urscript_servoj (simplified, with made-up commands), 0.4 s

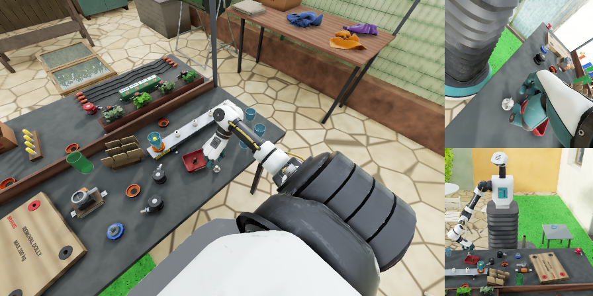R joints 8 32 91 72 -100 -88, 363 -312 847, 0 4 -100, -9 99 4, 13, tips 18 27 106, 18 66 107, 6 43 74, -10 40 66, -21 39 60. Torso joints 437. Base. Head -43 54. Camera 45 -55 1530, 43 -40 -81, -68 -73 0
servoj([0.1363, 0.5668, 1.5936, 1.2599, -1.7406, -1.5346])
rq_move(221)
set_thumb([0.018, 0.027, 0.106])
set_index([0.018, 0.066, 0.107])
set_middle([0.006, 0.043, 0.074])
set_ring([-0.010, 0.040, 0.066])
set_little([-0.021, 0.039, 0.060])
set_torso([0.437])
set_base([0.000, 0.000, 0.0000])
set_head([-0.7502, 0.9433])

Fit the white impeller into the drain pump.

servoj([0.1532, 0.5335, 1.5419, 1.2132, -1.7510, -1.5972])
rq_move(228)
set_thumb([0.018, 0.030, 0.105])
set_index([0.018, 0.064, 0.106])
set_middle([0.006, 0.044, 0.073])
set_ring([-0.010, 0.041, 0.065])
set_little([-0.021, 0.039, 0.059])
set_base([0.000, 0.000, -0.0004])
